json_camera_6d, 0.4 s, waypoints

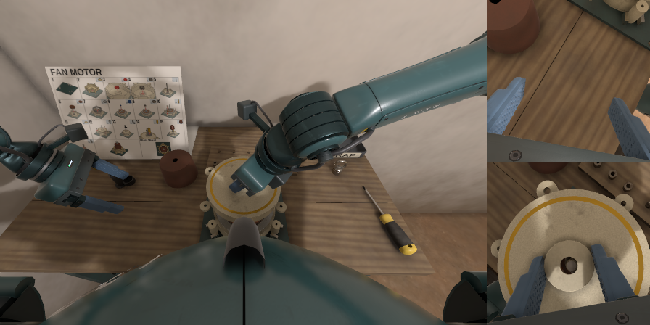R -1 34 386, -38 36 85, 61 -59 52, 47. L -289 65 418, 49 47 74, 30 71 -64, 88. Base. Head 0 49. Camera 489, 0 -66 -75
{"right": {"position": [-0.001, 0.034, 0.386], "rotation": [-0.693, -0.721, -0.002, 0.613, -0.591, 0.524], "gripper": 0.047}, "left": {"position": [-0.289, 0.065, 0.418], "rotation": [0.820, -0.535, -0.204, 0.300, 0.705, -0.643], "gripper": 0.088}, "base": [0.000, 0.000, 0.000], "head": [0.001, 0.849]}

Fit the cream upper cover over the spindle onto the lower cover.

{"right": {"position": [0.001, 0.059, 0.414], "rotation": [-0.700, -0.714, -0.002, 0.613, -0.602, 0.512], "gripper": 0.037}, "left": {"position": [-0.289, 0.065, 0.418], "rotation": [0.820, -0.535, -0.204, 0.300, 0.705, -0.643], "gripper": 0.088}, "base": [0.000, 0.000, 0.000], "head": [0.002, 0.849]}
